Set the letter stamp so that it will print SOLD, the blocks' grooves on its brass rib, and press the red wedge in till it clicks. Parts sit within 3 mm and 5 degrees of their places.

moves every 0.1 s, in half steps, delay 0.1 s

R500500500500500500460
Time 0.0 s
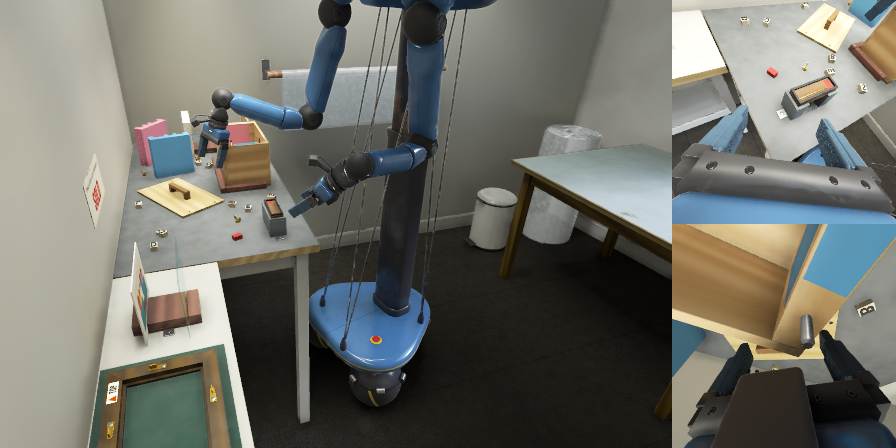C529 R392648631472596491575515436094e483612659 L479645542427564524529497596094e575613588

R499498498503496501460
R498498496505488502460
R498498492508480503460
R498496487509474504470
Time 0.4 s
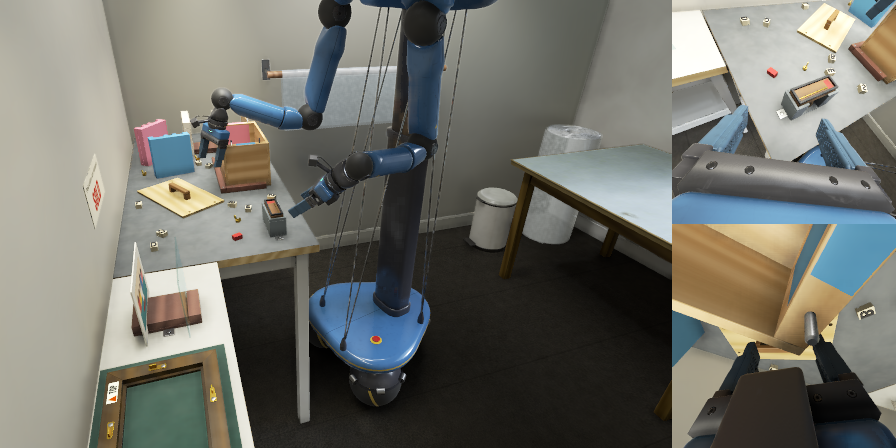C529 R392648631472596492579518441067e483611658 L479646542427564524529497596094e575613588

R497496486511470504500
R496496487513466504500
R496496487513468504500
R496498488511470504500
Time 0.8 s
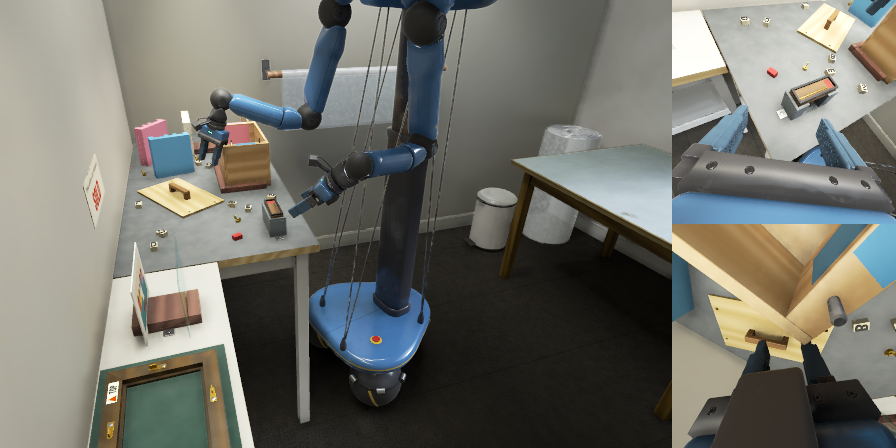C529 R391647627470595494590526466044e481611657 L479646542427564524529497596094e575613588

R496500491510476502500
R496498493508482503500
R500498496504488503500
hold
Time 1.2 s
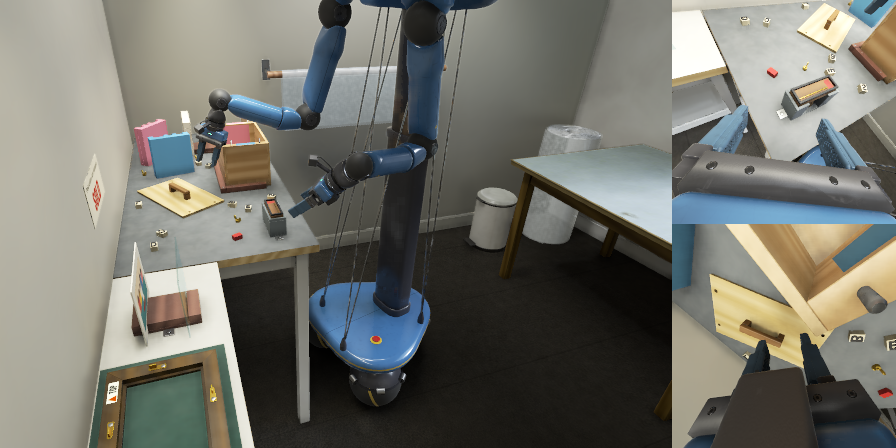C529 R391647625469595495594529482044e481611656 L479646542427564524529497596094e575613588

R500500500500500500500
hold
hold
B501499504
B502497513
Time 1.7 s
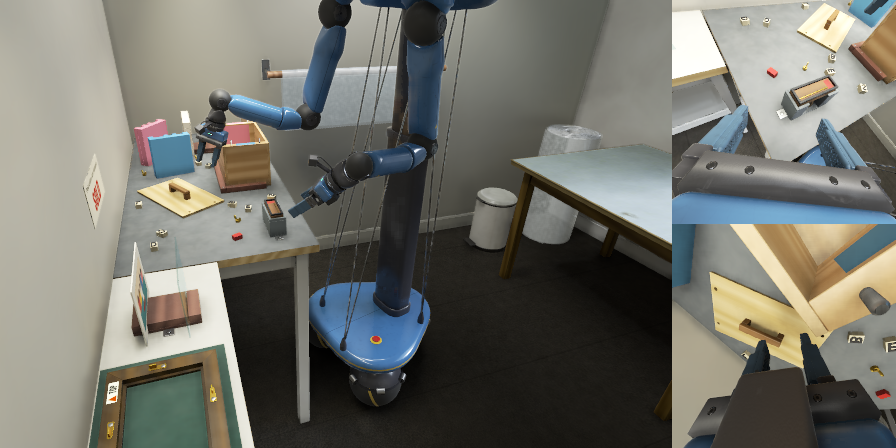C529 R390647625470595495594529482044e480611656 L479645542427564524528497596094e575613588

B504493526
B506490539
B508487550
B510486558
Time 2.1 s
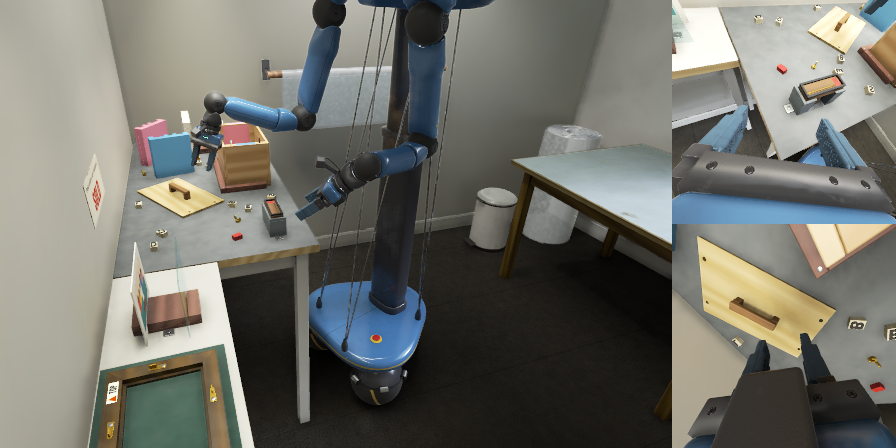C529 R388647609470595491595529493044e474611650 L485645537425564515517497598094e575613593

B511484565
B511483571
B512482573
B512483573
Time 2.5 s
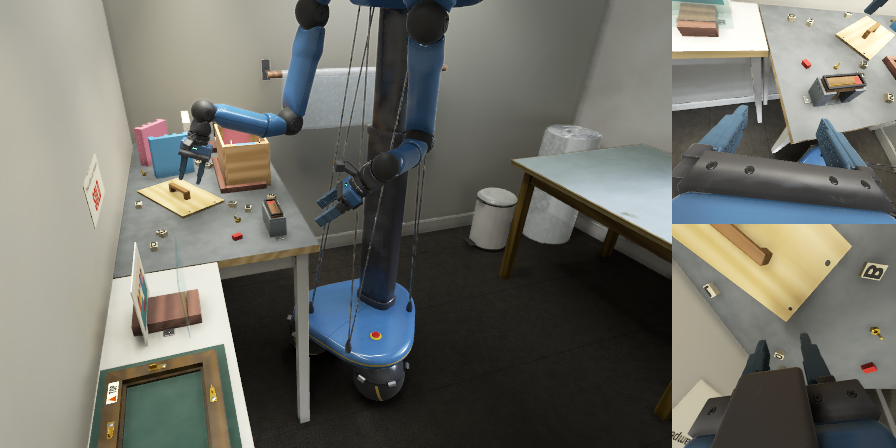C529 R387647582472595486595529511044e466611640 L496646529423564501499497600094e575613600

B511483570
B510484565
B510486558
B508488549
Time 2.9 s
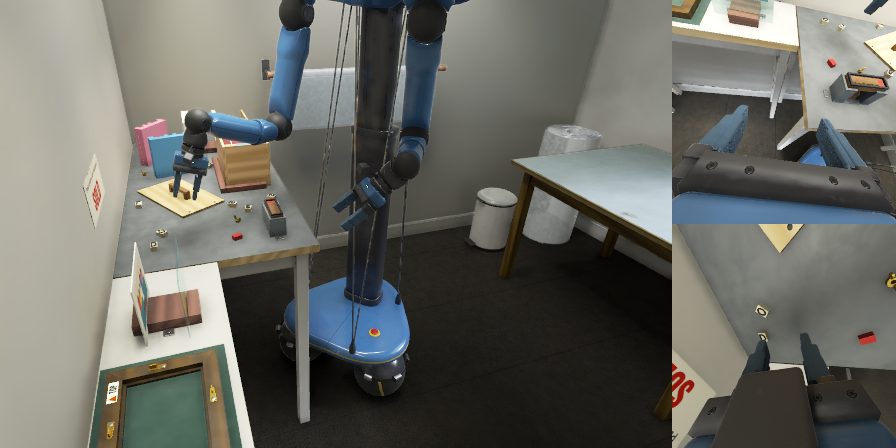C529 R393647551476595481591529531044e457611624 L511646523425564485478497597094e572613609

B506491538
B504494526
B502497513
hold
